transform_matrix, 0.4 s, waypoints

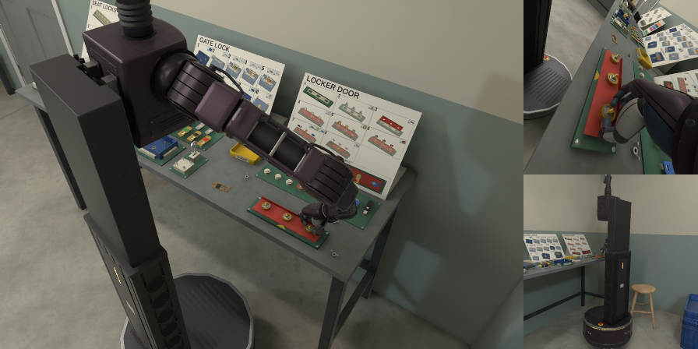R 339 -272 824, 0 0 -100, 8 100 0, 14, tips 14 20 91, 15 56 92, 6 37 55, -8 34 49, -18 33 44. Base. Camera -311 -772 1803, 49 54 -68, 74 -67 0
matrix: -0.997 0.078 -0.003 0.339 0.078 0.997 -0.003 -0.272 0.003 -0.004 -1.000 0.824; gripper: 0.014; thumb: 0.014 0.020 0.091; index: 0.015 0.056 0.092; middle: 0.006 0.037 0.055; ring: -0.008 0.034 0.049; little: -0.018 0.033 0.044
base: 0.000 0.000 0.000

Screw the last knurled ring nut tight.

matrix: -0.487 0.873 0.002 0.337 0.873 0.487 0.006 -0.273 0.004 0.004 -1.000 0.822; gripper: 0.000; thumb: 0.015 0.031 0.087; index: 0.016 0.045 0.087; middle: 0.006 0.038 0.053; ring: -0.008 0.036 0.047; little: -0.018 0.034 0.044
